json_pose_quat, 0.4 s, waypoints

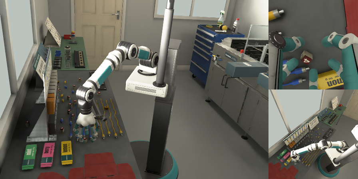R 234 694 49, -7 3 -100, 70 71 -3, 62, tips 0 -39 146, 37 -12 147, 23 32 146, -23 32 147, -37 -12 147. Base. Camera -221 1751 883, 19 -89 -42, -97 -24 8
{"arm": {"position": [0.234, 0.694, 0.049], "rotation": [0.037, -0.381, -0.924, 0.000], "gripper": 0.062, "thumb": [0.000, -0.039, 0.146], "index": [0.037, -0.012, 0.147], "middle": [0.023, 0.032, 0.146], "ring": [-0.023, 0.032, 0.147], "little": [-0.037, -0.012, 0.147]}, "base": [0.000, 0.000, 0.000]}

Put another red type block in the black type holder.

{"arm": {"position": [0.232, 0.694, 0.026], "rotation": [0.037, -0.381, -0.924, -0.001], "gripper": 0.053, "thumb": [0.000, -0.033, 0.147], "index": [0.031, -0.010, 0.147], "middle": [0.021, 0.029, 0.147], "ring": [-0.020, 0.027, 0.147], "little": [-0.032, -0.010, 0.147]}}
